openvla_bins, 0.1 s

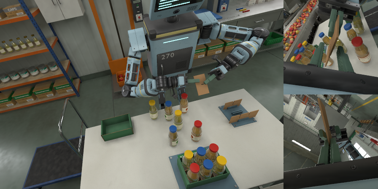R 324 -80 890, 100 -6 3, -3 5 100, 2. L 369 -70 891, -79 61 -6, -3 5 100, 30. Base. Camera 878, -15 -72 -68

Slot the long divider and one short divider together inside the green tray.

123 129 128 126 128 129 0 134 127 128 128 128 128 70 128 128 128
